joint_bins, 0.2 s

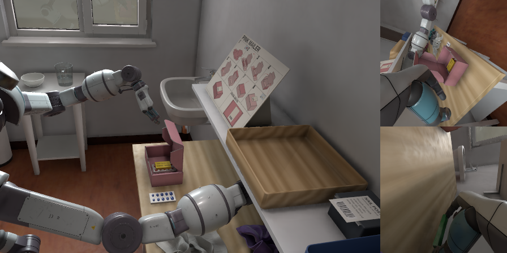R joints 97 13 -39 44 77 -52 -107, 1094 -83 827, 73 5 -68, -7 100 -1, 53, tips 21 8 153, 21 108 154, 9 55 79. L joints 56 58 -3 102 91 -76 -83, 734 441 916, 57 2 -82, -4 100 0, 10, tips 22 -37 153, 24 -79 155, 9 -55 93. Torso joints 347. Base. Camera 512 -977 1746, 23 83 -51, 97 -22 8

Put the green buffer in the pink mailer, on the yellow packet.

112 145 124 176 117 126 160 81 128 128 128 128 128 128 128 128 128 128 128 128 127 128 128 127 20 128 128 128 128 128 128 128 128 128 128 128 128 128
